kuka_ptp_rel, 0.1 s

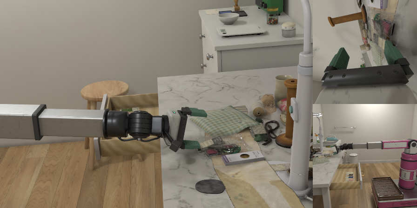R joints 8 87 177 181 58 -22 30, 1002 -101 179, 95 17 -24, -24 -4 -97, 94. Camera 907 -1553 856, -2 93 -37, 100 -1 -8

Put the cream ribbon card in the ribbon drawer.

PTP_REL {A1 0.03, A2 0.12, A3 -1.8, A4 -1.8, A5 -0.21, A6 -0.09, A7 0.22}
